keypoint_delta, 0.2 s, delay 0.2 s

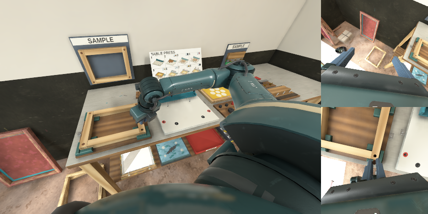R -79 379 342, -24 93 26, 74 0 68, 10. L -514 184 -97, -54 66 53, 75 9 66, 110. Base. Head -37 41. Camera 504, 0 66 75, 100 0 0

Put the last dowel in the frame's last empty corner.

R498534501507499508492499493 L500500500 B500500500
